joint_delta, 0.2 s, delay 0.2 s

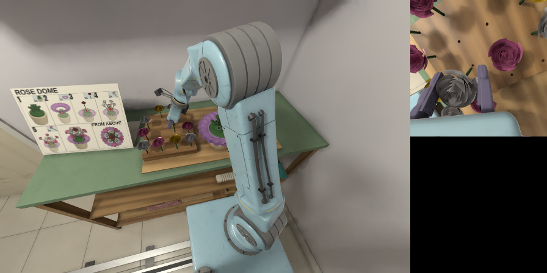R joints -29 20 -16 109 28 51 82, 515 211 922, 14 42 -90, 95 -32 0, 52. Torso joints 387. Camera 15 168 1369, 62 -13 -77, -21 -98 0

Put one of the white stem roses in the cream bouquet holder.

R497488495485474527509491
